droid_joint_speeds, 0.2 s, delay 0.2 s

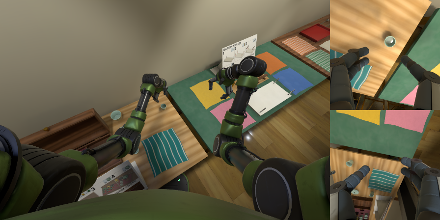R joints 13 22 112 37 -109 137, 569 -267 372, 1 0 -100, -64 -77 0, 63, tips 0 -40 145, 12 39 147, -12 40 146. L joints -13 23 78 18 -66 151, 650 61 191, -1 0 -100, 77 -63 -1, 64, tips 0 41 146, 12 -39 146, -12 -40 146. Torso joints 775. Base. Head 3 60. Camera 101 2 963, 49 3 -87, 5 -100 0

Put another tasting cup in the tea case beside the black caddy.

[0.00, 0.00, 0.00, 0.00, 0.00, 0.00, 0.50, 0.000, 0.000, 0.000, 0.000, 0.000, 0.000, 0.000, 0.000, 0.000, 0.00, 0.16, -0.86, 0.19, 0.66, -0.31, 0.49, 0.000, 0.000, 0.000, 0.000, 0.000, 0.000, 0.000, 0.000, 0.000, 0.000, 0.000, 0.000, 0.00, 0.00, 0.00]
